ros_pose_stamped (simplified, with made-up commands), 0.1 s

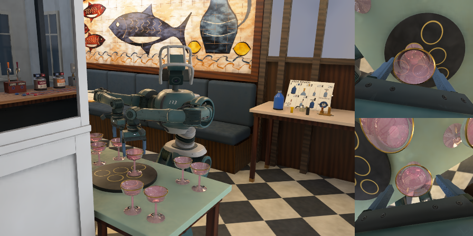R 311 -205 969, -1 0 -100, -33 -95 0, 110. L 435 70 974, -1 -1 -100, 88 -47 -1, 93. Base. Camera 1434 1163 1512, -75 -61 -23, -63 77 2
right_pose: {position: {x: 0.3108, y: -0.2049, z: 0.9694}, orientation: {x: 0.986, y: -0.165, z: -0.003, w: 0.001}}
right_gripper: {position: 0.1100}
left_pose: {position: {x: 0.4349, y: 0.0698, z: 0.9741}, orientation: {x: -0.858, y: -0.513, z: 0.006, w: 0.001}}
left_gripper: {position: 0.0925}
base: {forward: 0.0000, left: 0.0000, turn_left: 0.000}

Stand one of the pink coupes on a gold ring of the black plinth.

right_pose: {position: {x: 0.3112, y: -0.2055, z: 0.9520}, orientation: {x: 0.986, y: -0.166, z: -0.002, w: 0.001}}
left_pose: {position: {x: 0.4348, y: 0.0699, z: 0.9643}, orientation: {x: -0.858, y: -0.513, z: 0.006, w: 0.000}}
left_gripper: {position: 0.0865}
base: {forward: -0.0001, left: -0.0002, turn_left: 0.000}
